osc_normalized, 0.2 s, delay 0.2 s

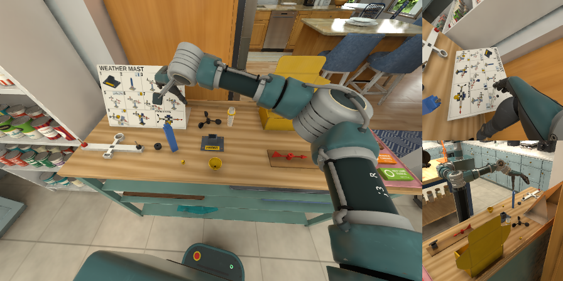R 562 272 249, 44 9 -89, 33 91 26, 96, tips 15 -12 123, 21 106 124, 4 106 125, -13 107 122, -28 104 102. Base. Head 14 50. Camera 130 18 540, 63 15 -76, 23 -97 0

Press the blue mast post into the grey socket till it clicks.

[-0.165, 0.011, -0.042, -0.038, 0.229, -0.137, -1.00, 0.000, 0.000, 0.000, 0.000, 0.000, 0.000, 0.000, 0.000, 0.000, 0.000, 0.000, 0.000, 0.000, 0.000, 0.000, 0.000, 0.000, 0.000, 0.000, 0.000]
